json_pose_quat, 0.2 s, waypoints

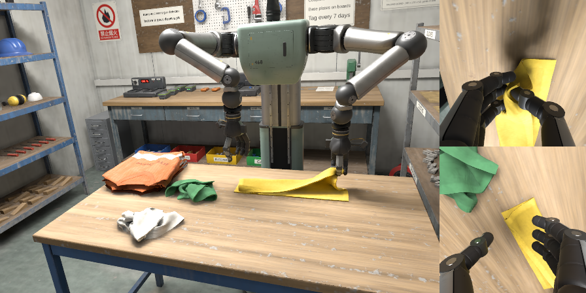R 431 -97 955, 0 0 -100, -93 36 0, 60, tips 0 -40 145, 23 38 147, 0 38 146, -23 38 147. L 373 302 880, 0 0 -100, 100 -1 0, 3, tips 0 6 142, 23 -5 144, 0 -15 147, -23 -5 144. Base. Camera 1663 291 1449, -89 -33 -33, -32 94 -8
{"right": {"position": [0.431, -0.097, 0.955], "rotation": [0.001, -0.567, 0.824, 0.001], "gripper": 0.060, "thumb": [0.000, -0.040, 0.145], "index": [0.023, 0.038, 0.147], "middle": [0.000, 0.038, 0.146], "ring": [-0.023, 0.038, 0.147]}, "left": {"position": [0.373, 0.302, 0.880], "rotation": [0.000, 0.710, 0.704, 0.000], "gripper": 0.003, "thumb": [0.000, 0.006, 0.142], "index": [0.023, -0.005, 0.144], "middle": [0.000, -0.015, 0.147], "ring": [-0.023, -0.005, 0.144]}, "base": [0.000, 0.000, 0.000]}

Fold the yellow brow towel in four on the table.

{"right": {"position": [0.432, -0.097, 0.955]}, "left": {"position": [0.368, 0.302, 0.881], "rotation": [0.000, 0.710, 0.704, -0.001], "gripper": 0.000, "thumb": [0.000, -0.002, 0.138], "index": [0.023, -0.004, 0.144], "middle": [0.000, -0.004, 0.143], "ring": [-0.023, -0.004, 0.143]}}
